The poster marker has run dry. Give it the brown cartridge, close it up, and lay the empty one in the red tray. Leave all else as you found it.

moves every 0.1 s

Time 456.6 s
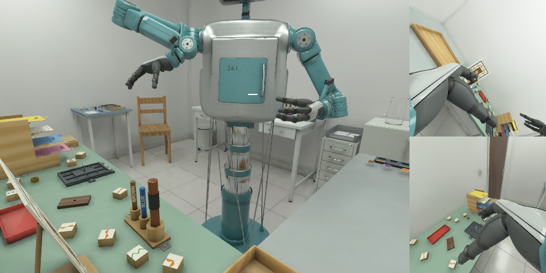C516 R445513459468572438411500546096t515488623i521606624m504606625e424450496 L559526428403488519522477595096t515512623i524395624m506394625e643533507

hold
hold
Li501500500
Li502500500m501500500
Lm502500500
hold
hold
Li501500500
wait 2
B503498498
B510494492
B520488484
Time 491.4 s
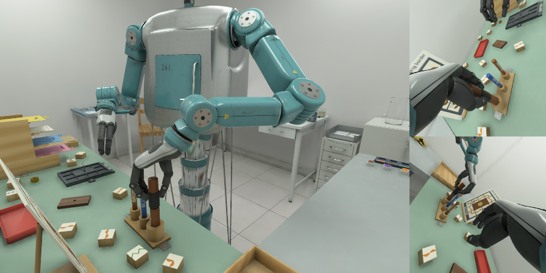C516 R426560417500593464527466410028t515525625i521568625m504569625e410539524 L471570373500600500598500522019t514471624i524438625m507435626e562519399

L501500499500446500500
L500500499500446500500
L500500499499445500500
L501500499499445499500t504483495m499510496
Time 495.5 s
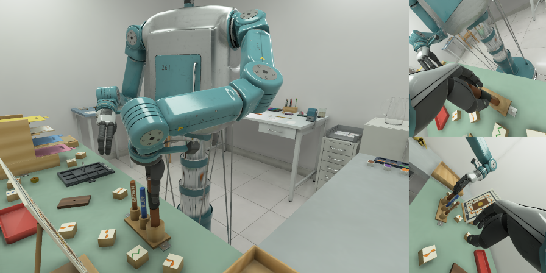C516 R426560417499593464527466410028t515525625i521568625m504569625e410540524 L471570373499600500518500402031t515477624i524430625m507430626e531509387

L500500500499553499500
L500500499499546499500
L500500499499535499500
L500500500499521499500
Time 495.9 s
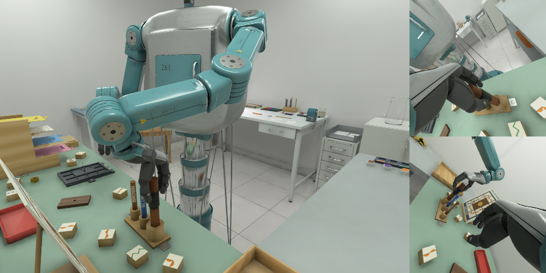C516 R426560417499593464527466410028t515525625i521568625m504569625e410540524 L471570373500600500459500409031t515477624i524430625m507430626e515504388

hold
L500500500500502500500
hold
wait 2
L500500500500499500500m500501500
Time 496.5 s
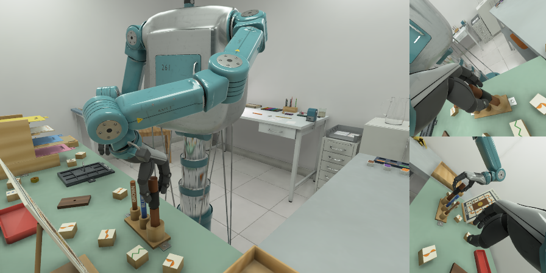C516 R426560417500593464527466410028t515525625i521568625m504569625e410540524 L471570373500600500456500410031t515477624i524430625m507430626e513504388

Lt500495500i500505500m500506500
L500500500500498500500
L500500500500497500500m500506499
L500500500500497500500t500496500i500505500m500506499
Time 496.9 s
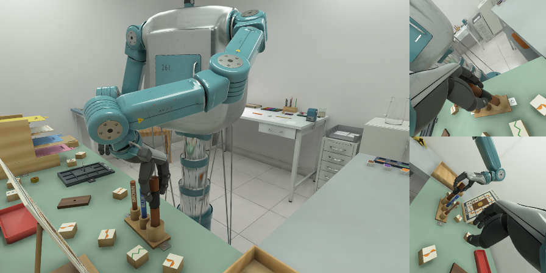C516 R426560417500593464527466410028t515525625i521568625m504569625e410539524 L471570373500600500458500409023t515473624i524435625m507435626e514504388

L500500500500498500500t500501500i500505500m500501499
L500500500500497500500i500505500
L500500500500490500500t500496499i500501499m500502499
L500500500500481500500t501487497i499503498m499506498
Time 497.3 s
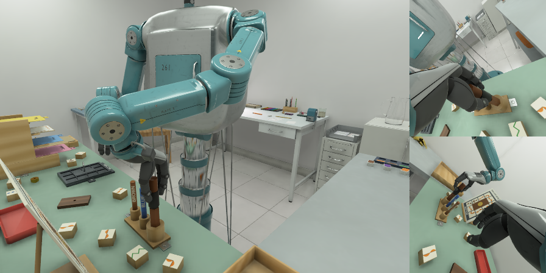C516 R426560417500593464527466410028t515525625i521568625m504569625e410539524 L471570373500600500465500406022t515475625i524438625m507436625e515504388

L501500500500467500500t502483496i499504498m499507498
L500500500500455501500e541510496
L500499500500449501500i499505499m500507498
L500499500500447500500t502484496i499506499m500509497
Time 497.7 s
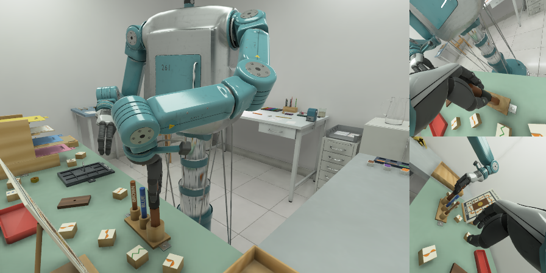C516 R426560417500593464527466410028t515525625i521568625m504569625e410540524 L471570373500600499524499403019t515472624i524438625m506436625e530509386

L500499500501447500500t502482495i499508498m500510496
L500498500500448501500
L500498500500448501500
L501499500500447501500
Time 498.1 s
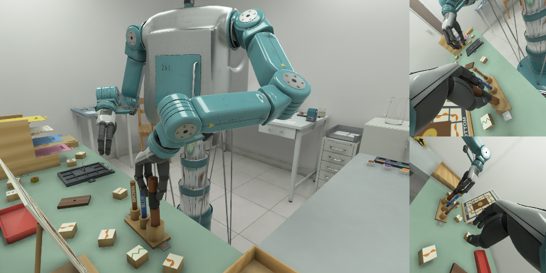C516 R426560417500593464527466410028t515525625i521568625m504569625e410540524 L471569373501600500585499447019t514471624i524438625m507436625e551514391

L501499499500448501500
L500498500500450501500
L500499500500450501500
L500499500500450501500
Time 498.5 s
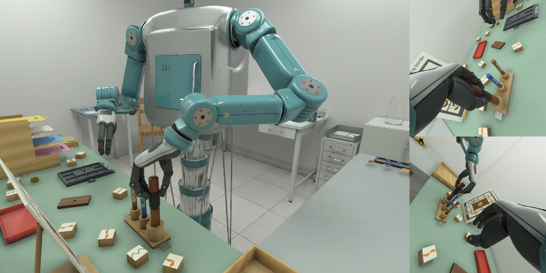C516 R426560417500593464527466410028t515525625i521568625m504569625e410540524 L471569373500600501598500518019t514471624i524438625m507436625e563518398

L500499500499449500500
L500499499499448500500
L500499499499447500500
L500500499500447499500
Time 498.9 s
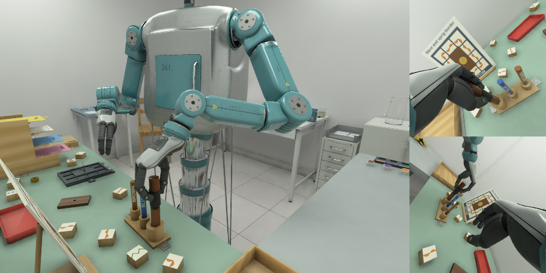C516 R426560417499593464528466410028t515525625i521568625m504569625e410540524 L471569372499600500559500580019t515471624i524438625m507436625e557530410

L500500500500447499500
L500500501499448499500
L500499501499457499500
L500499501500468499500
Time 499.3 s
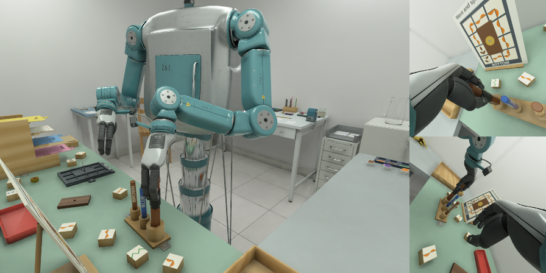C516 R426560417499593464527466410028t515525625i521568625m504569625e410540524 L471569372499600500492500600019t515471624i524438625m507436625e538538420

L500497500500482499500
L500494500
L500493500e498498495
L500492501e499497495
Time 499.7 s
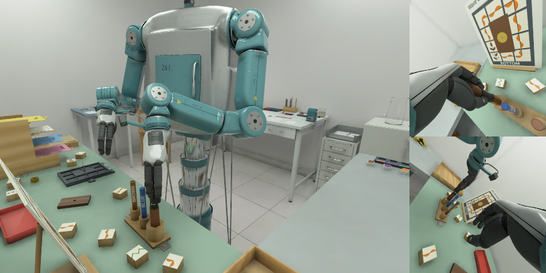C516 R426560417500593464527466410028t515525625i521568625m504569625e410540524 L471567372499600500476500597019t515471624i524438625m507436625e532538420

L500494501
Lt503482494
hold
hold
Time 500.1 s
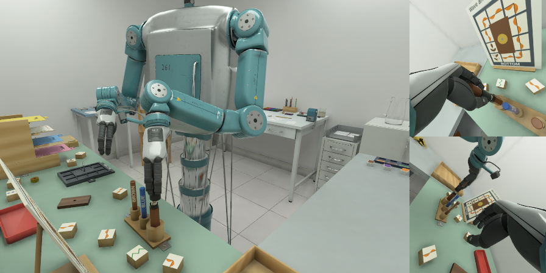C516 R426560417500593464527466410028t515525625i521568625m504569625e410539524 L471565373500600500476500597019t515471624i524438625m507436625e532538420

L500496499500503500500
R501500499 L501490499500508500500
R506500496500499502500 L505485498500514500500
R512501490500498505500 L512484497500519500500
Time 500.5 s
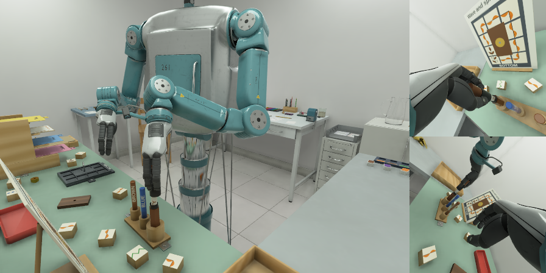C516 R427560416499593464528466410028t515525625i521568625m504569625e411540523 L472562372500600500487500599019t516471624i524438625m507436625e536537418

R521502482499497509500 L523491494500520500500
R530503476499495513500 L531500491500520500500
R535501473499494515500 L535512490500520500500
R537500471500494516500e513503461 L536521490500519500500e558484501
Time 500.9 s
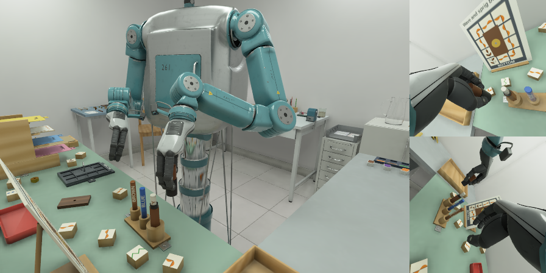C516 R437561407485592463539471413028t515525625i521568625m504569625e419543512 L484561369500600500517500598019t516471624i524438625m507436625e555534416

R538500470499494516500e503499456 L535527490500519500500
R537500470499494515500e508497458 L533530490500519500500
R537501471499495515500e520496461 L531532491500519500500
R538502471499494515500e524494463 L529532492500518501500
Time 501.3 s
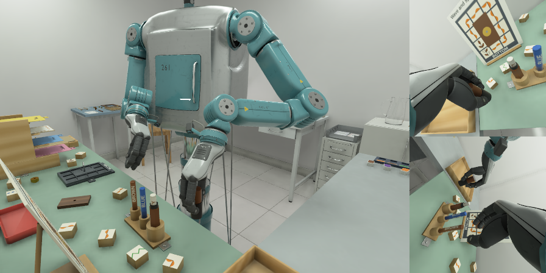C516 R452561394467586461552481417028t515525625i521568625m504569625e424542494 L498574365500600500544500590019t516471624i524438625m507436625e576525417

R538504472499494515500e516489459 L524532493500515501500
R537506472499494515500e507484454 L517531495500511500500
R534508473499494514500e506480454 L509529497500506500500t501483495m499511495
R531510476500495512500e510479459 L504526499
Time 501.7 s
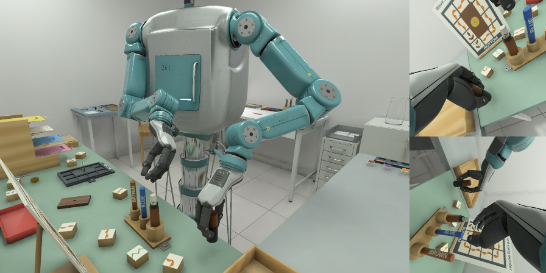C516 R467563381452576456562494422028t515525625i521568625m504569625e429536475 L506587362500600500559500581019t516471624i524438625m506437625e582520417

R523508482500496509500e511482470 L501521500
R515505489500497506500e508488482 L500516501
R507503495e502493490 L499510500
R503502498e498495494 L499505500
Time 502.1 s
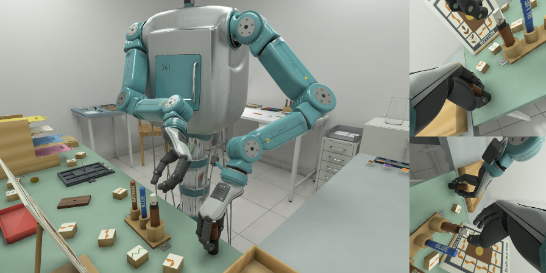C516 R474565376447571454565500424028t515525625i521568625m504569625e433530466 L506594362500600500559500581019t516471624i524438625m506437625e579523418

R501501499500500500500e498497497
L500501500
hold
hold
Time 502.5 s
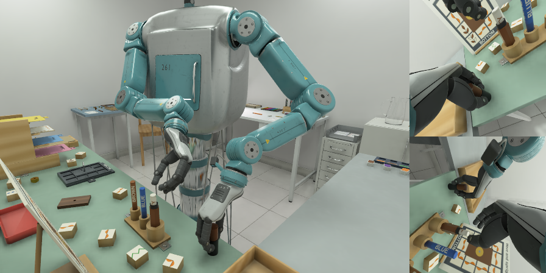C516 R475565375446571454565500424028t515525625i521568625m504569625e432529465 L506594362500600500559500581018t516471624i524438625m506437625e579523418

R498504499 Lt500491498i499504499m500505498
R496509497e495498496 Lt500499500i500501500m500501500
R494514495e492495493 L500500500t500501500i500499500m500499500
R493516493e492493492 L500499500t500501500i500498500m500498500
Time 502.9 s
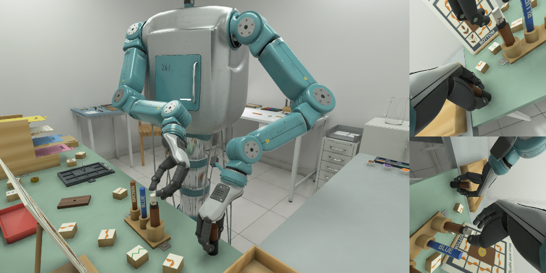C516 R473570374446571454565500424028t515525625i521568625m504569625e430528464 L506594362500600500559500581022t515474625i524437625m506436625e579523418

R495513495e494494493 L500496500t500501500i500497500m500498500
R497508497e496495495 L500492500t500502500i500497500m500497500
R498504499e497497498 L500483500t500508500i500490500m500492500
L500475500t500507500m500492500
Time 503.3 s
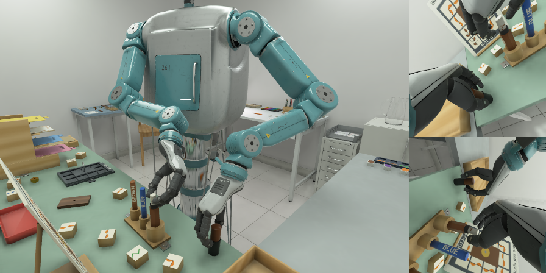C516 R471573373447571454565500424028t515525625i521568625m504569625e429526461 L506589362500600500559500581032t515478625i524430626m506430625e580522418

L501469500
L500467500
L500472500
L500480500
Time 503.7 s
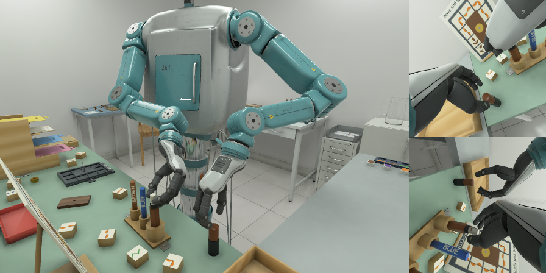C516 R471573373447571454565500424028t515525625i521568625m504569625e429526461 L506577362500600500559500581040t515481625i524426625m506426625e584516415

L500490500
hold
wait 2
Rt500506500i500495500m500496500 Lt500494500i500505500m500505500
hold
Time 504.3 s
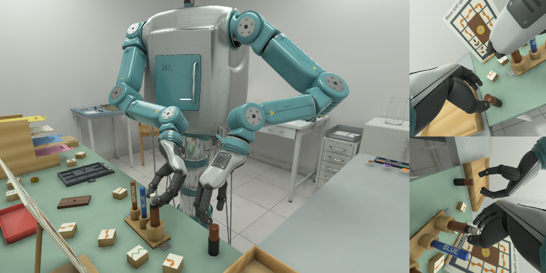C516 R471573373447571454565500424027t515526625i521568625m504568625e429526461 L506575362500600500559500581038t515480625i524427625m506427625e585515414

Ri500495500m500496500 Li500505500
Rt500505500i500495500m500496500 Lt500496499
Rt500505500i500495500m500496500 Lt500499500
Rt500505500i500495500m500496500
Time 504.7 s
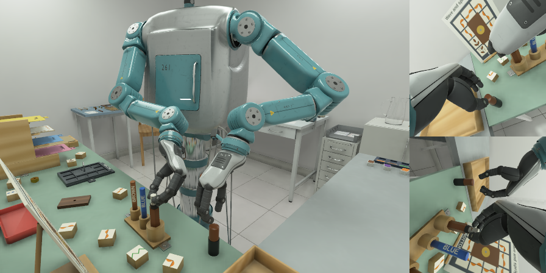C516 R471573373447571454565500424014t515533625i521561626m504563625e429526461 L506575362500600500559500581028t516474624i524432625m506431625e585515414

Rt500505500i500494500m500495500
Rt500500499i500499500
Rt500500499m500495500
Rt501506498i500496498m500500499
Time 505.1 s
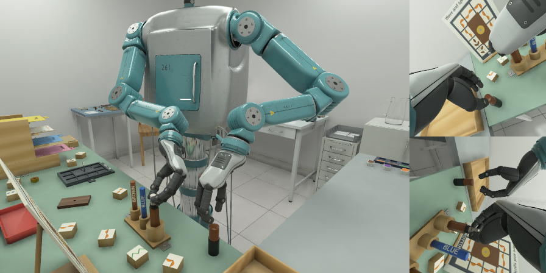C516 R471573373447571454565500424011t515533625i521559626m504558626e429526461 L506575362500600500559500581028t515475625i524432625m506431625e585515414

Rt501511498i500493498m500500499
hold
R500498500m500498499
R500496500i499493498e497497497
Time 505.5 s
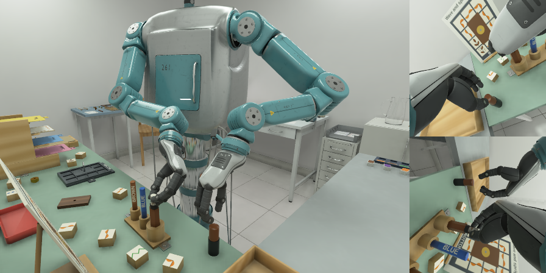C516 R471573373447571454565500424008t515536625i522558626m504560625e429526461 L506575362500600500559500581028t515475625i524432625m506431625e585515414

R500489500m500497499e492493493
R500481500t501509497e489489489
R500472500e486484485
R500465500e487483486
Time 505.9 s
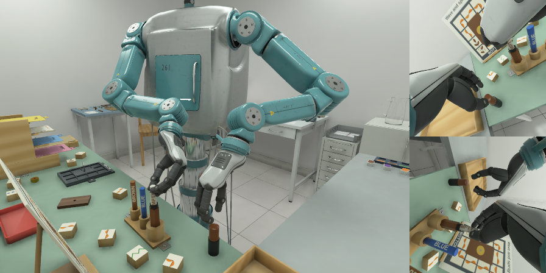C516 R472565373447571454565500424008t515536625i521558626m504559625e424522457 L506575362500600500559500581028t515475625i524432625m506431625e585515414

R499461501t501510497i499492497e488486489
R498460503500501498500e486483488
R494466511500502495500e480486493 L497498502
R489474522500503492500t501511496i500491497m500497498e477500507 L491496505501498502500
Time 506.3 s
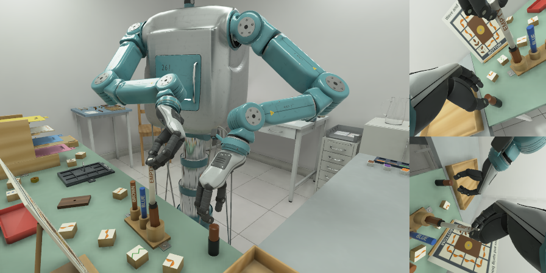C516 R471549375449573454564497423008t515536625i521558626m504559625e418515453 L506575362500600500559500581028t515475625i524432625m506431625e585516414

R482484532501505488500e472514521 L482493510502496504500
R474493538501506484500e466519532 L472488516502493505500
R468502539501507483500e462518540 L464485520503492506500
R464508536501507483500e461515546 L460484521504491507500
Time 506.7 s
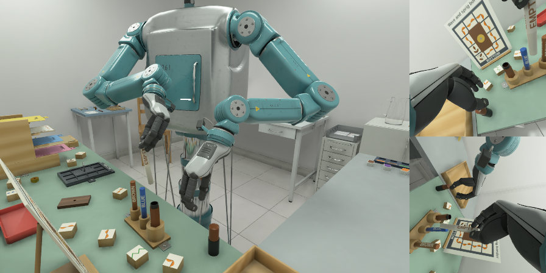C516 R461545390462583459556485419008t515536624i522557626m504559625e404522465 L495571369492600503551501586028t515475625i524432625m506431625e579522416

R461513533501507483500e461511550 L459485522504491508500
R459517530501507483500e461507553 L458487523503492507500
R458518527501506484500 L457489523503492507500
R457517526501506484500 L457492523503492507500
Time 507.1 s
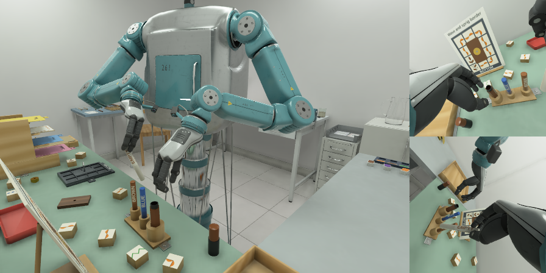C516 R445552404480590462543473414008t515536624i522557626m504559625e387525488 L476565379481598507540501592028t515475625i524432625m506431625e564533420

R457515526501506485500 L458496523503492507500
R460512527501506486500 L461500523503493506500
R467508523501504488500 L467502519502494505500
R477505516500503492500 L477503512501496503500
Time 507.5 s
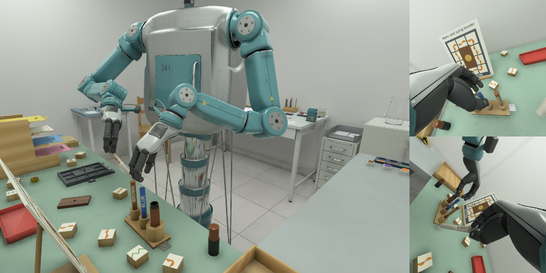C516 R429557415497593464530467411008t515536624i522557626m504559625e376519509 L460564388472596508529501596028t515475625i524432625m506431625e548540427

R487503509500502496500 L488502507501498502500e490502503
R495502504 L495501503
R498500501 L498501501
hold
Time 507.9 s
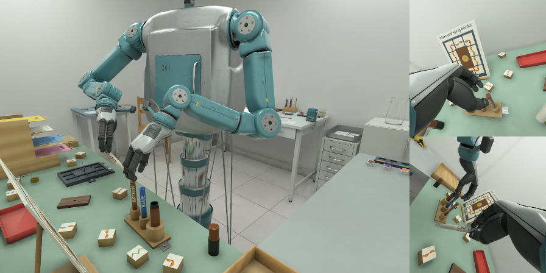C516 R426558417499593464527466410008t515536624i522557626m504559625e375517514 L456565390470595508528500596028t515475625i524432625m506431625e546541428

L500500500
hold
R501500500500500499500
hold
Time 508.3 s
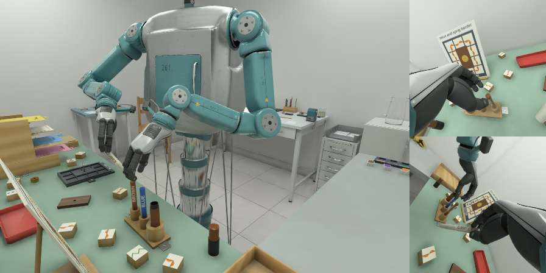C516 R426558417500593464527465410008t515536624i522557626m504559625e375517514 L456565390470595508528500596028t515475625i524432625m506431625e546541428

hold
L499504500
L498508501
L497512501
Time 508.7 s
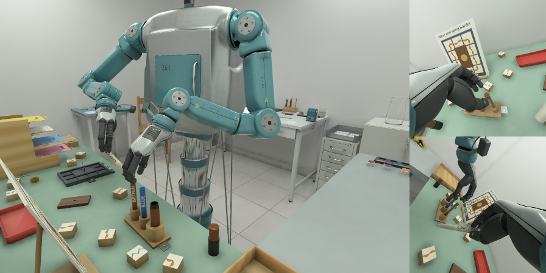C516 R426558417500593464527465410008t515536624i522557626m504559625e375517514 L455567390470595508528500596028t515475625i524432625m506431625e546541428

L496515501
L496514501
L497512501
L498509501
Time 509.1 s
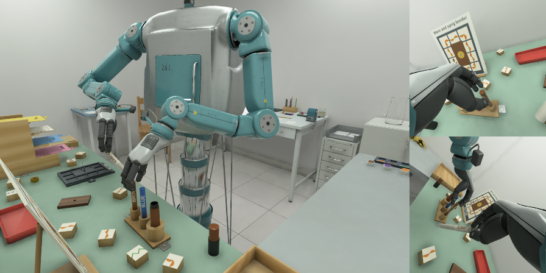C516 R426558417500593464527466410008t515536624i522557626m504559625e375517514 L454572391470595508528500596028t515475625i524432625m506431625e545541430

L498506501
hold
L500501500
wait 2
L500500500t500494500i500505500m501505500
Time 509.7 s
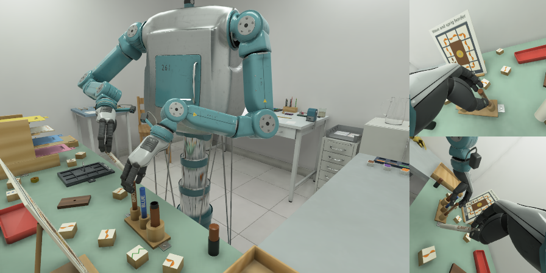C516 R426558417500593464527465410008t515536624i522557626m504559625e375517514 L454574391470595508528500596028t515475625i524432625m506431625e545541430

hold
Li500506500m500505500
Lt500495500i500506500m500505500
Lt500495500i500506500m500505500
